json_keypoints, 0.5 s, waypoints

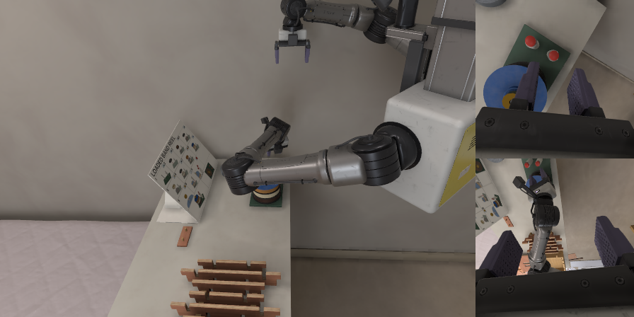R 546 29 574, 0 7 -100, -66 -75 -5, 94. L 577 116 196, 45 -19 -87, -39 -92 0, 39. Base. Camera -307 816 987, 70 -41 -59, -57 -81 -12
{"right": {"points": [546.4, 20.8, 693.8, 583.3, 71.6, 576.7, 508.4, -14.1, 571.4]}, "left": {"points": [523.0, 138.1, 300.5, 565.4, 88.5, 195.6, 588.2, 142.6, 195.6]}, "base": [0.0, 0.0, 0.000]}

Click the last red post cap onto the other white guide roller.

{"right": {"points": [546.4, 20.9, 693.8, 583.3, 71.6, 576.6, 508.3, -14.1, 571.4]}, "left": {"points": [509.0, 144.0, 322.9, 550.7, 94.5, 217.7, 573.5, 148.6, 217.7]}, "base": [-0.2, 0.1, 0.000]}
